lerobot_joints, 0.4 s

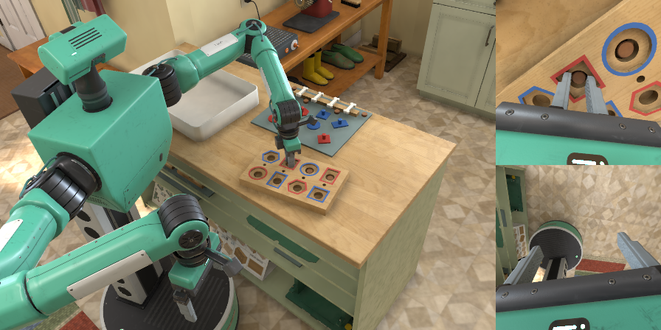R joints 125 60 -107 107 -70 98 -134, 523 -335 1133, 0 0 -100, 0 -100 0, 110. L joints 93 69 -109 122 -98 75 -89, 459 340 862, 0 0 -100, 60 -80 0, 22. Torso joints 604. Base. Camera 850 -691 1882, -35 65 -68, 92 39 -10
{"right_j1.pos": 125.2, "right_j2.pos": 59.6, "right_j3.pos": -107.3, "right_j4.pos": 107.0, "right_j5.pos": -69.7, "right_j6.pos": 97.8, "right_j7.pos": -133.9, "right_grip.pos": 100, "left_j1.pos": 93.2, "left_j2.pos": 69.2, "left_j3.pos": -109.4, "left_j4.pos": 122.3, "left_j5.pos": -97.9, "left_j6.pos": 75.5, "left_j7.pos": -89.3, "left_grip.pos": 20, "t1.pos": 604.5, "forward.pos": 0.0, "left.pos": 0.0, "turn_left.pos": 0.0}

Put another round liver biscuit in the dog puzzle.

{"right_j1.pos": 125.2, "right_j2.pos": 59.6, "right_j3.pos": -107.3, "right_j4.pos": 107.1, "right_j5.pos": -69.6, "right_j6.pos": 97.8, "right_j7.pos": -133.8, "right_grip.pos": 100, "left_j1.pos": 94.6, "left_j2.pos": 72.6, "left_j3.pos": -108.3, "left_j4.pos": 122.9, "left_j5.pos": -96.4, "left_j6.pos": 77.6, "left_j7.pos": -92.4, "left_grip.pos": 30, "t1.pos": 604.4, "forward.pos": 0.2, "left.pos": 0.2, "turn_left.pos": 0.0}
